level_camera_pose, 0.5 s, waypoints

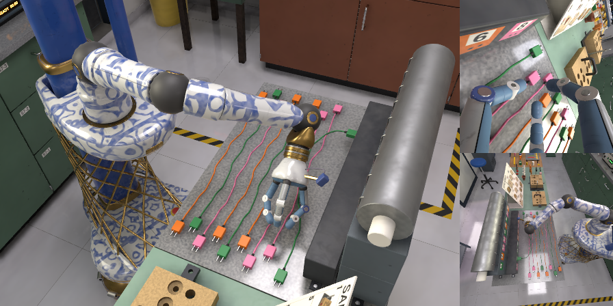R 65 892 612, -29 59 -75, -91 -41 3, 34, tips 0 -25 147, 22 13 147, -21 13 146. Base. Camera 1754, -4 73 68, 100 6 0
R516723403471559425409459503034t500500500i500500500m500500500 B500500500

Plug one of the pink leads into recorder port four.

R515726400471558424409459504034t500500499m501500500
